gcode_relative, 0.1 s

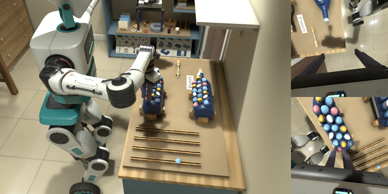R 402 -104 149, 0 0 -100, 72 -70 0, 25. L 431 383 253, 0 0 -100, -99 12 0, 128. Base. Camera 385 -976 988, 1 72 -69, 100 -1 0

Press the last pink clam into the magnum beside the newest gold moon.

T1 G91 G1 X0.9 Y-0.9 Z5.5 A0.0 B0.0 C0.0 S33.5
